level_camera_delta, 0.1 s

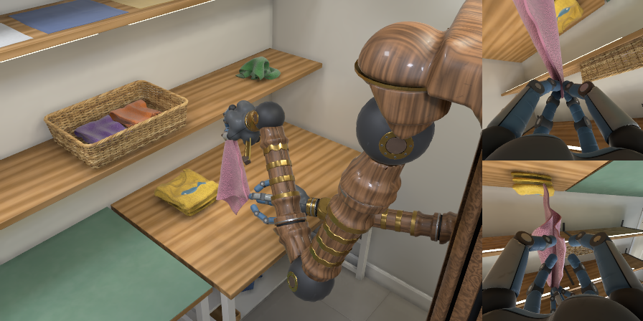R 28 960 1219, -89 14 43, -39 -70 -59, 41, tips 0 -30 179, 30 0 179, 0 30 179, -30 0 179. L -49 723 1284, -37 53 76, -72 36 -60, 0, tips 0 11 180, 14 -2 179, 3 -9 182, -10 2 181. Base. Camera 1196, -2 55 83, 100 3 0

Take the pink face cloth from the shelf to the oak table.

R486502507500500500501t500500500i500500500m501500500r499500500 L500500500500500500500t500465473i456501463m497550458r546498459 B500500500
